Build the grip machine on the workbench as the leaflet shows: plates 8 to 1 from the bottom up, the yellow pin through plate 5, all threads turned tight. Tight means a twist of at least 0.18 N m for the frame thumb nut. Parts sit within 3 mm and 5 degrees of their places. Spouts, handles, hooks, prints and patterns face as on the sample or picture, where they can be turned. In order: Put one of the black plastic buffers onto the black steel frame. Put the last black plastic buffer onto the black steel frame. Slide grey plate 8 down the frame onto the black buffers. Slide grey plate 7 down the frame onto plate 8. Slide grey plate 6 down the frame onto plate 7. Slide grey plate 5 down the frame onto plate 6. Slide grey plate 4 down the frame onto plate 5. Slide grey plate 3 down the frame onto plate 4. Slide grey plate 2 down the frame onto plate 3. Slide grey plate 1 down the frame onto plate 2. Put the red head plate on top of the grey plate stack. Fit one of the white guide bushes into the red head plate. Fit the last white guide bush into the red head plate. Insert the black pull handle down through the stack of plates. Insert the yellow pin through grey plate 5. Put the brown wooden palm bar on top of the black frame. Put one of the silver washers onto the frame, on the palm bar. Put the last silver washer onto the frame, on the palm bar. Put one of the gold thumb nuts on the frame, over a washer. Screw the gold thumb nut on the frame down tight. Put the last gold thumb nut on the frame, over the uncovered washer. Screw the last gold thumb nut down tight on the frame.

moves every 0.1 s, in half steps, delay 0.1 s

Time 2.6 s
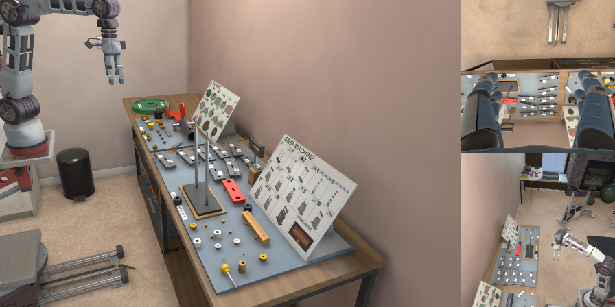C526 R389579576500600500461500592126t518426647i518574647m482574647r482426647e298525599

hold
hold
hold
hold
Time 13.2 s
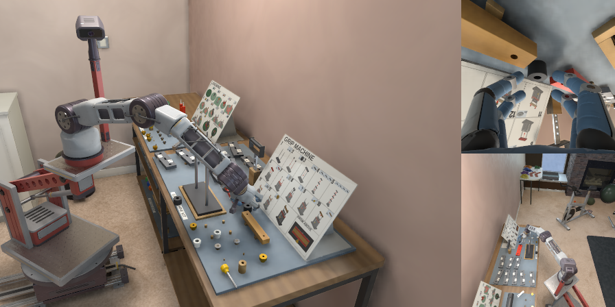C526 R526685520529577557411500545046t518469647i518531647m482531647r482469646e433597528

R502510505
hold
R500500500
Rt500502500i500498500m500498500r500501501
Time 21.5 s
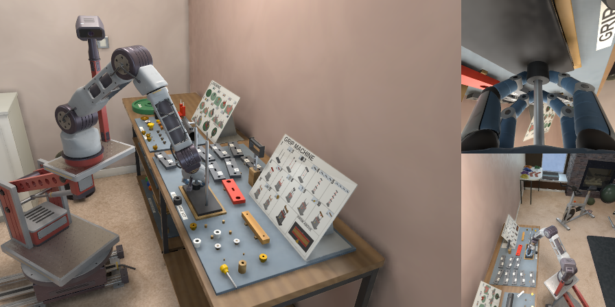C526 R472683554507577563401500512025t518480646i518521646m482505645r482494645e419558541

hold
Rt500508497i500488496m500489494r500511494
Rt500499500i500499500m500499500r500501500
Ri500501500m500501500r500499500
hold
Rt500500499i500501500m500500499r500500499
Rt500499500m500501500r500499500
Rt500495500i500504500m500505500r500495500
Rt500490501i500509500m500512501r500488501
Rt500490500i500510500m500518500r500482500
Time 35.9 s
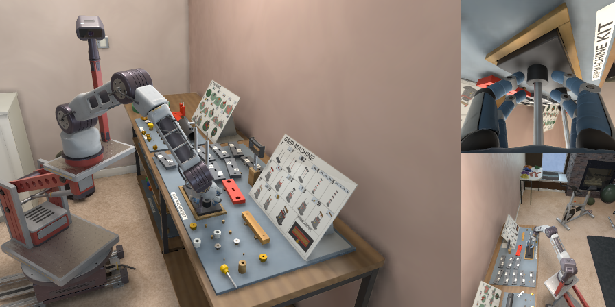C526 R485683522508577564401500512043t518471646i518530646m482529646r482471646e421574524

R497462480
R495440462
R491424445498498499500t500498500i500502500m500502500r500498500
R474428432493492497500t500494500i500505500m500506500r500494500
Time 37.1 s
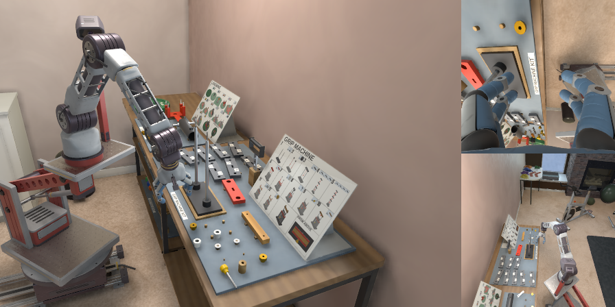C526 R455664502501595530408513462077t518453646i518546647m482546647r482454647e400547530

R444500596479452492500
R450500603481456495500
R456500605484456496500
R459500606486456497500
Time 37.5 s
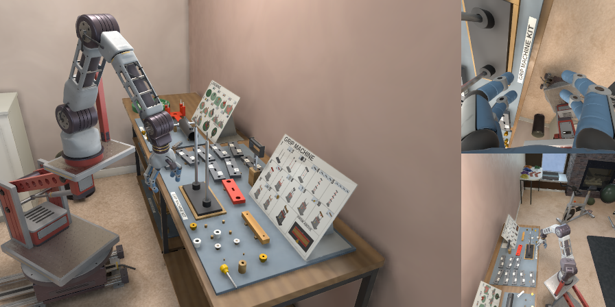C526 R443664522499599515428509432078t518453646i518546647m482547647r482454647e391534547

R461500607487456495500
R469500610487456495500
R480502608489454496500
R504502607491454496500
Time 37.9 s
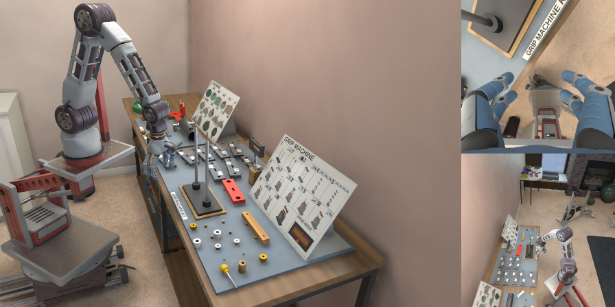C526 R436664544499600504454503411078t518453646i518546647m482547647r482454647e384527562

R530504601494454498500
R553506595498456499500
R567508588500458500500
R572508585500458500500
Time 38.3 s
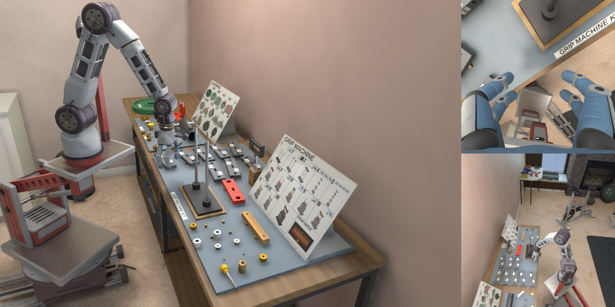C526 R443665565500600500485500401078t518453646i518546647m482547647r482454647e386526572

R572506585502458501500
R572506585502458501500
R572508585503458499500
R572508585501458498500
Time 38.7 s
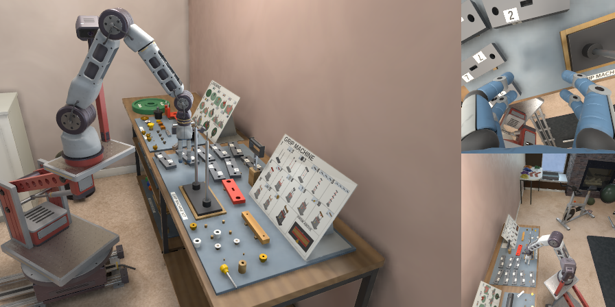C526 R456666580499600499512500401078t518453646i518546647m482547647r482454647e396531580

R572506585501458498500
R570506587500458500500
R570508585502458501500
R572508585503458499500
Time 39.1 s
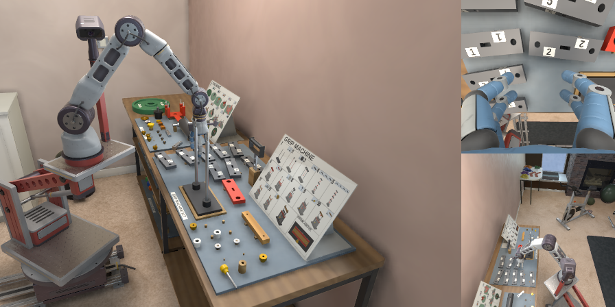C526 R473668601499600499545499411078t518453646i518546647m482547647r482454647e406538589

R572508585503456499500
R572506587501456498500
R572508585501458498500
R570506585500458500500
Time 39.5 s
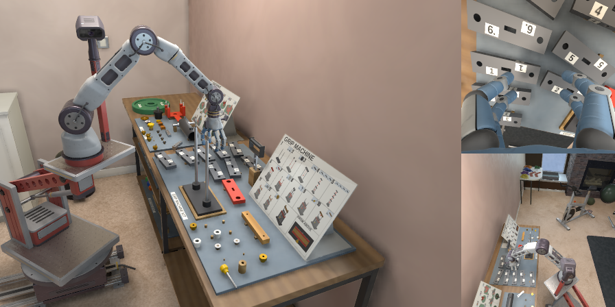C526 R488669619500600500571500429078t518453646i518546647m482547647r482454647e416547598

R570508585500458500500
R572508585501458498500
R572508585503458499500
R569508582503458499500
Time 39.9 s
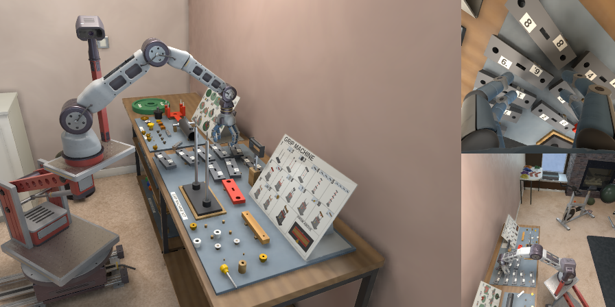C526 R503671637500600499589500454078t518453646i518546647m482547647r482453647e425560608

R564512578501462498500
R546524554501474498500
R525536529500486500500
R509524510
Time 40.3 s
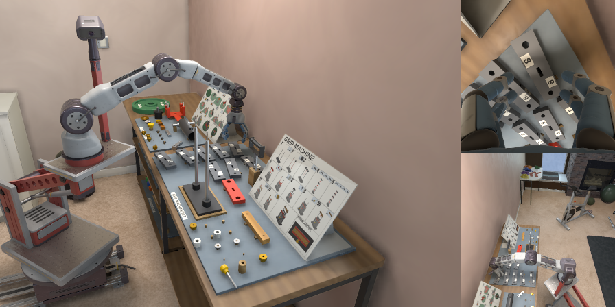C526 R515674650500600500597500476078t518453646i518546647m482547647r482454647e433577616

R503510503
hold
hold
R500516500
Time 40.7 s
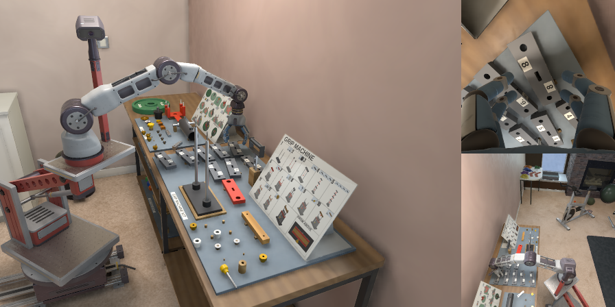C526 R515677651500600500597500477078t518453646i518546647m482547647r482453647e434581617

R500534500
R498546499
R498544499
R500538500
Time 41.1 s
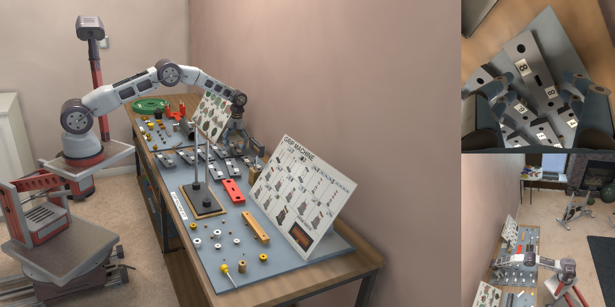C526 R515683651500600500597500477078t518453646i518546647m482547647r482454647e435584618

R500526500
R502520501
R500520500
R500512500
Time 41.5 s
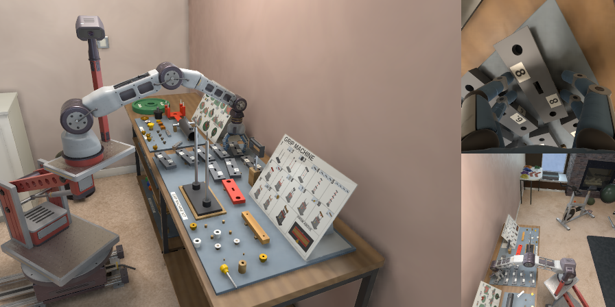C526 R515689651500600500597500477078t518453646i518546647m482547647r482454647e436587618

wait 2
Rt500504500i500496500m500496500r500504500
Rt500506500i500495500m500495500r500505500
Ri500495500m500494500r500505500
Rt501500500i500495500r500505500
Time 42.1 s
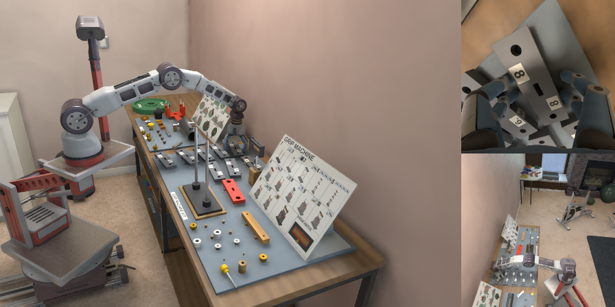C526 R515690651500600500597500477071t518456646i518543647m482546646r482457646e437588618

Ri500495500r500505500
Rt500499500i500495500r500505500
Ri500495500r500505500
Ri500495500m500494500r500505500
Ri500495500r500505500
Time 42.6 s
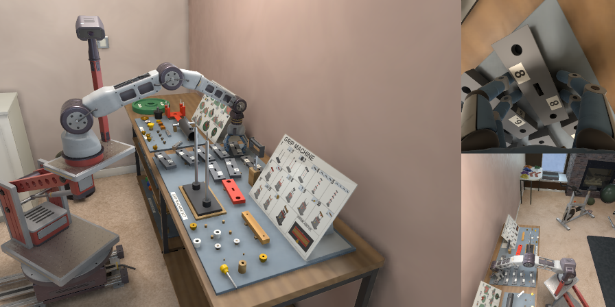C526 R515690651500600500597500477066t518456646i518537647m482546646r482463647e437588618

Ri500495500m500499500r500505500
Ri500495500r500505500
Ri500495500r500505500
Ri500495500r500505500
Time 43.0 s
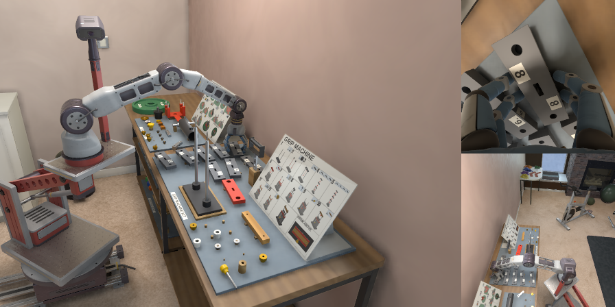C526 R515690651500600500597500477060t518456646i518532647m482546646r482468647e437588618

Ri500495500m500499501r500505500
Ri500499500r500505500
Rr500505500
Rt500506500i500491498m500491500r500508498
Rt500518498i500476492m500474497r500522492
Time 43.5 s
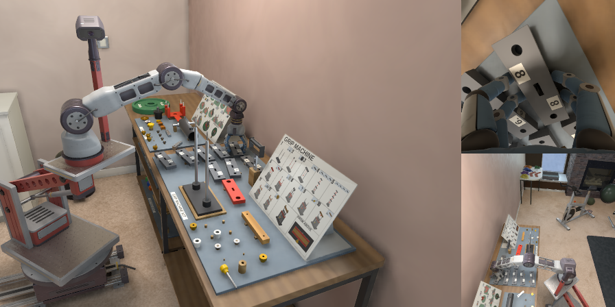C526 R515690651500600500597500477058t518456646i518529647m482547647r482474647e436588618

Rt500528494i500463484m500459491r500535484
Rt500529493i500460481m500457488r500538481
Rr500536482
Rt500526494m500458489
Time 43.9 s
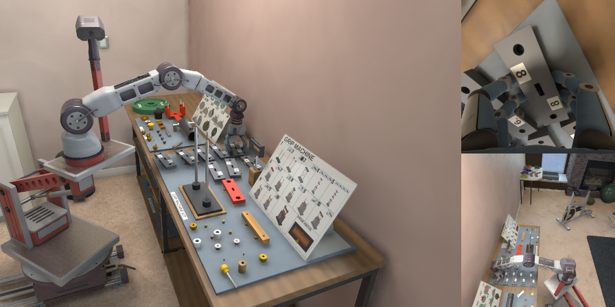C526 R516690651501600499597499478051t518461646i518528646m482543646r482477646e436588618

Ri500459481
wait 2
R497482501
R496462499
R497436497
R497416490i500461482m500460489
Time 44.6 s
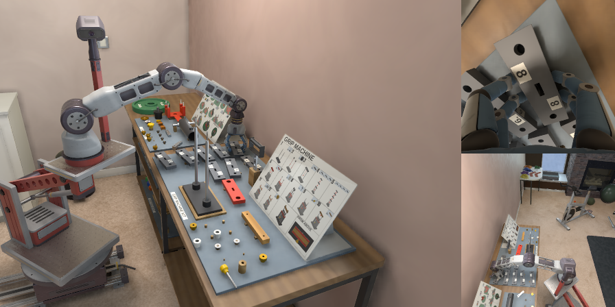C526 R515688651500600500598500478050t518462646i518528647m482542647r482476646e436587618

R492406471501500498500
R483410449500496500500
R480416430
R476424422500496500500
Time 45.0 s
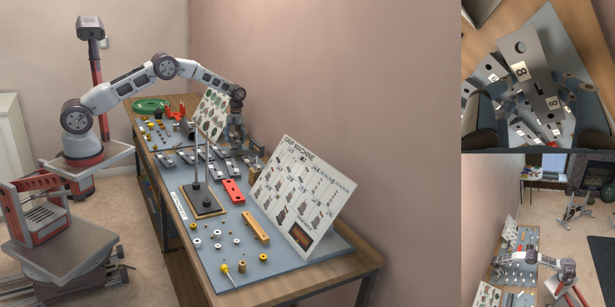C526 R513672645500600500598500478049t518463646i518528647m482541647r482476646e432574614

R475422420500494500500
R474424422500494500500
R474426422500496500500
R472424421500496500500
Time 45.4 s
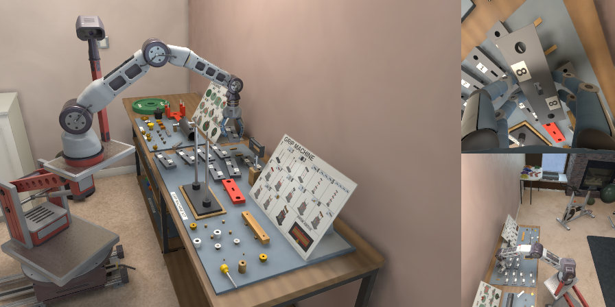C526 R508657629500600500598500482049t518463646i518528647m482541647r482476646e425558604

R474424422499494502500
R475424420499494502500
R475424420500496500500
R472422421500496500500
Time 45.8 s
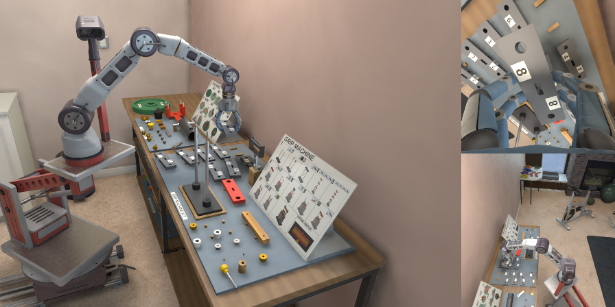C526 R503645614500600500599500485049t518463646i518528647m482541647r482476646e416547594

R474424422500494500500
R475426420500494500500
R475426420498496499500
R474424422497496501500
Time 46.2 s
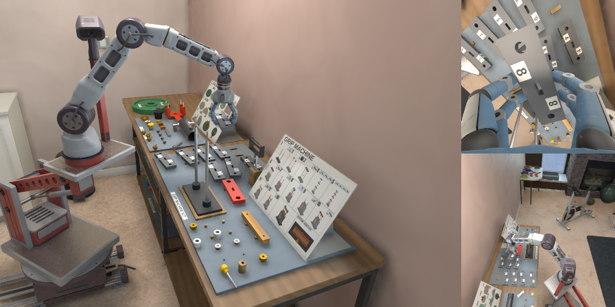C526 R498630597500600501599500489049t518463646i518528647m482541647r482476646e407538586

R474424422499494502500
R475426420500494500500
R474428417500496500500
R473434415500496500500
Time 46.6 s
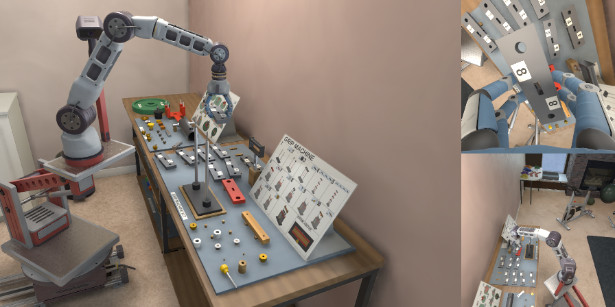C526 R492614579500600500600500493049t518463646i518528647m482541647r482476646e399533579

R470442409500494500500
R467452406498494499500
R466466404498494499500
R467478402
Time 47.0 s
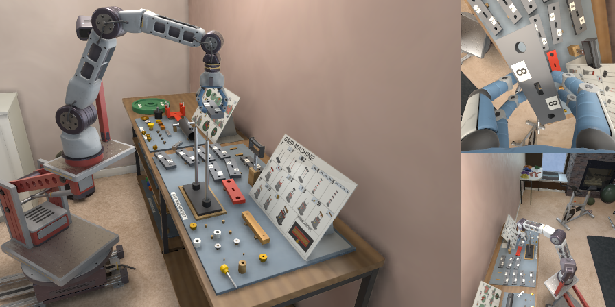C526 R485603560500600500600500497049t518463646i518528647m482541647r482476646e393529573

R469488402499496502500
R471496408499496502500
R478510434500496500500
R486518463
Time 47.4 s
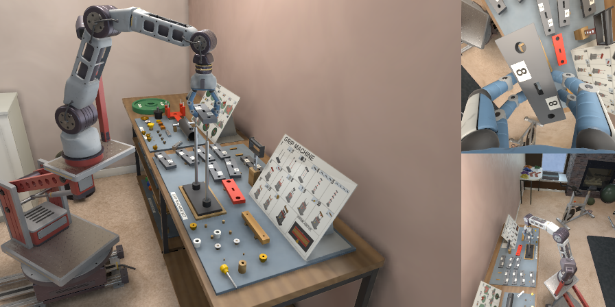C526 R479602540500600500600500500049t518463646i518528647m482541647r482476646e389528566

R496514488
hold
hold
hold
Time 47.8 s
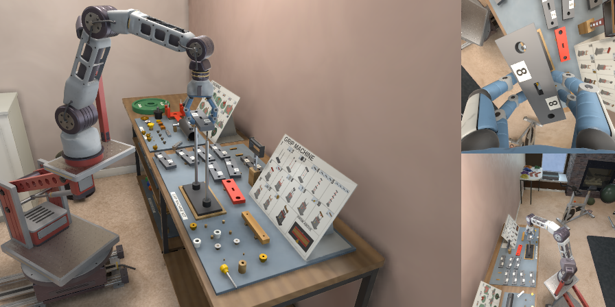C526 R477605535500600500600500501049t518463646i518528647m482541647r482476646e389529564

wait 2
R500502500500494500500
R501514498500490500500
R501526498500492500500
R498532499500496500500
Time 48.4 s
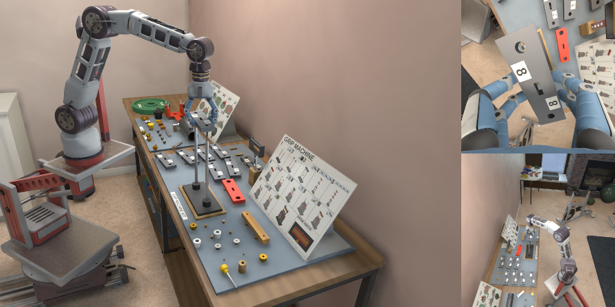C526 R477607535500600500600500505049t518463646i518528647m482541647r482476646e390529564

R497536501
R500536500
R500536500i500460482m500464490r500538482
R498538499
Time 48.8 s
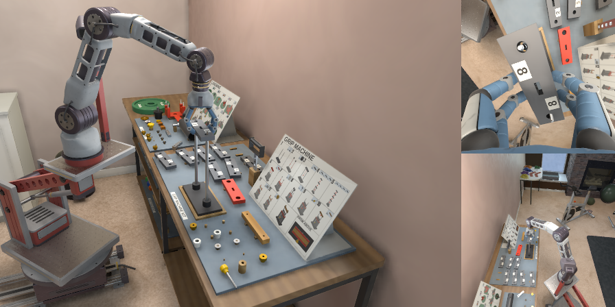C526 R477616534500600500600500506049t518463646i518528647m482540647r482475646e391530564

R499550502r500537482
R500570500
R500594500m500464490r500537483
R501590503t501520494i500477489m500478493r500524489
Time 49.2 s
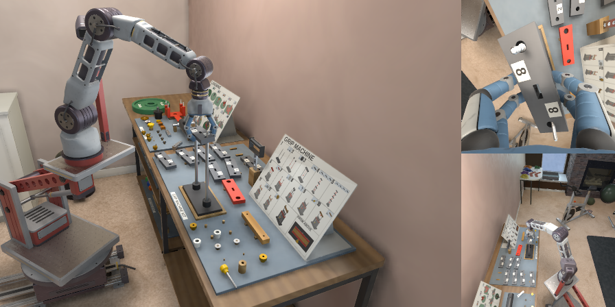C526 R477626534500600499600500507032t518468645i518516643m482528644r482485643e393531563

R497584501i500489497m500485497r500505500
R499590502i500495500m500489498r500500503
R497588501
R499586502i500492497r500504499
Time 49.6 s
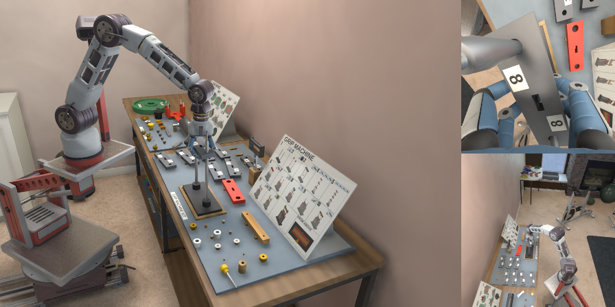C526 R478642534499600500600501508015t518474643i518505639m482519642r482498638e401536560

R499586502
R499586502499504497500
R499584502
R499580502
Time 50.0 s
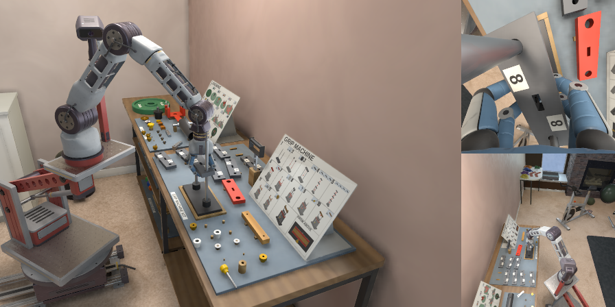C526 R478664534499600500600501509015t518474643i518505640m482519642r482498639e409542558

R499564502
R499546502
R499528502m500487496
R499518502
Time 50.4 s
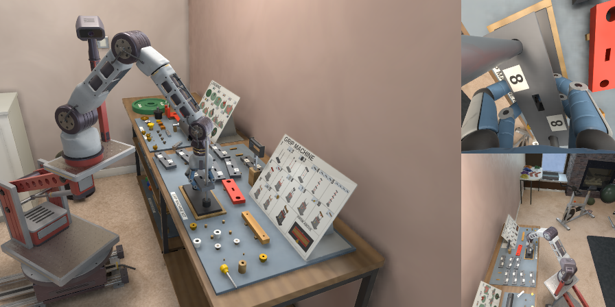C526 R478678534499600500600501509015t518474643i518505640m482519642r482498639e415548556

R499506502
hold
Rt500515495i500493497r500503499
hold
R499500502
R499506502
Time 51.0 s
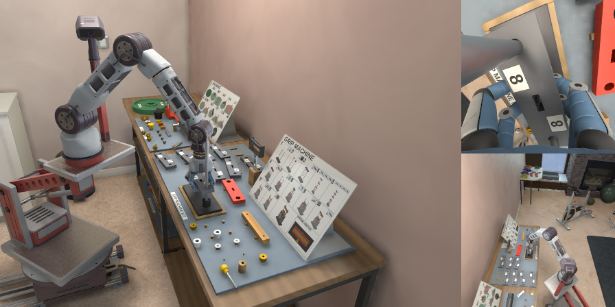C526 R478681534500600500600500509015t518475643i518505640m482519642r482498640e416549555

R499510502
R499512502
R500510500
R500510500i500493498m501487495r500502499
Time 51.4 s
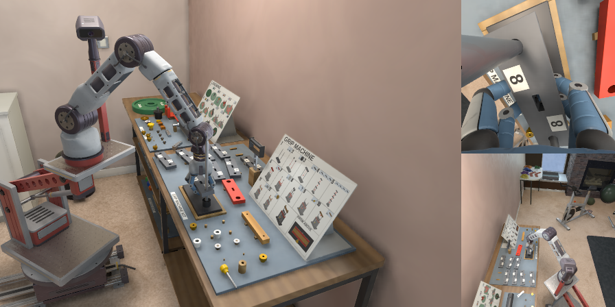C526 R478683534500600500600500509015t518475643i518505640m482519642r482498640e418551555

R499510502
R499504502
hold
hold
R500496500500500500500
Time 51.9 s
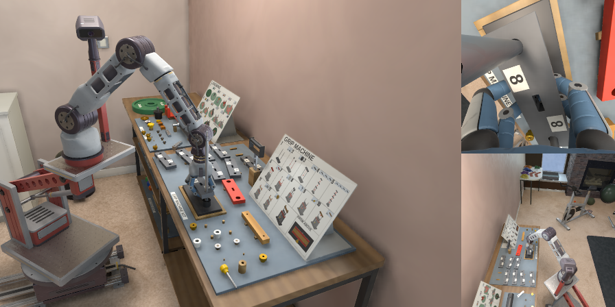C526 R478685534500600500600500509015t518475643i518506641m482518641r482498640e419552555

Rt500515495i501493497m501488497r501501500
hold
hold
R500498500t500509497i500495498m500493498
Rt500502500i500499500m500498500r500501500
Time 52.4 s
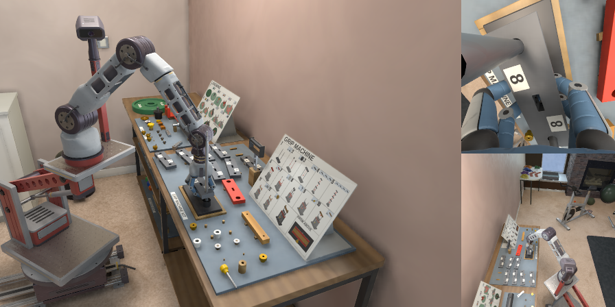C526 R478685534499600500599501510015t518475643i518506641m482518641r482497640e419552555

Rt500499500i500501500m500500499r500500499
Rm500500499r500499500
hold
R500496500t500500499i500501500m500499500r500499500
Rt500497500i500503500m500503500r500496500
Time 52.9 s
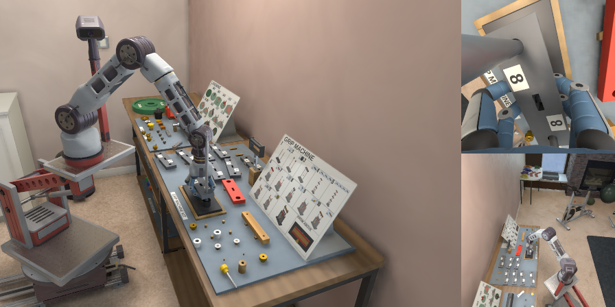C526 R478685534499600500600501509020t518473643i518508641m482520641r482496640e419552554

Rt500490502i500516503m500511503r500482504
Rt501484503i500529504m500519504r500469505
Rt501479502i500533503m500525504r500465504
Rt500489501i500522502m500515502r500476502
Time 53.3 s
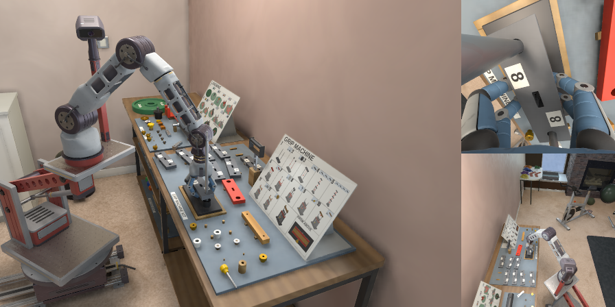C526 R478685534500600500600500509034t518466644i518516643m482526643r482487642e419552555

Rt500497501i500510501m500505501r500488501
Rt500503500
Rt500504500
Rt500504500
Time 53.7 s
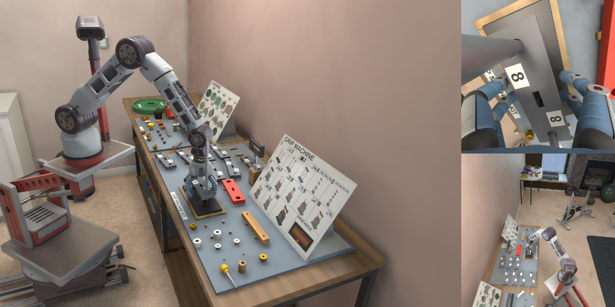C526 R478685534500600500600500509074t518452646i518542646m482544646r482458646e419552554

hold
Rt500503500
R500496500500502500500t500501500i500501500m500501500r500499500
R499486502500504500500
R499474502t500499500
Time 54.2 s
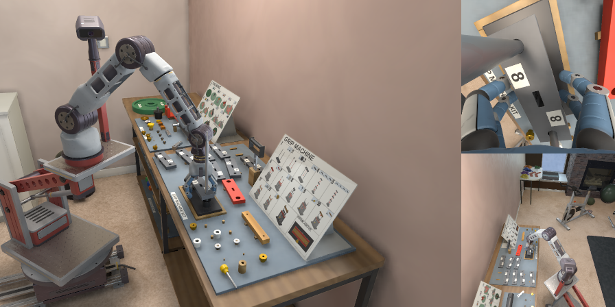C526 R478684534500600500600500508069t519457646i518542647m482543647r482458646e419552555

R500466500
R500464500
R500464500
R501464498
